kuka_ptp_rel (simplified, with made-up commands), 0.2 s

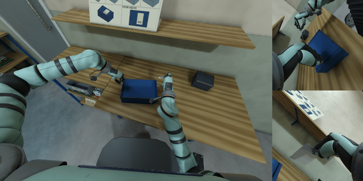R joints 3 1 -23 123 -50 -43 61, 495 -142 970, 86 -13 -50, 49 -7 87, 0, tips 12 33 104, 18 40 105, 3 44 104. L joints 66 60 -62 101 118 -64 -27, 485 132 921, 9 0 -100, -3 100 0, 0, tips 12 -33 105, 18 -41 105, 3 -41 105. Torso joints 249. Base. Head 3 49. Camera 130 5 1363, 56 4 -83, 6 -100 -1

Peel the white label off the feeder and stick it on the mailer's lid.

R: PTP_REL {A1 3.36, A2 1.92, A3 -7.96, A4 -1.44, A5 -1.62, A6 -7.41, A7 6.14}
L: PTP_REL {A1 0.05, A2 0.04, A3 0.01, A4 0.06, A5 0.02, A6 -0.02, A7 0.06}
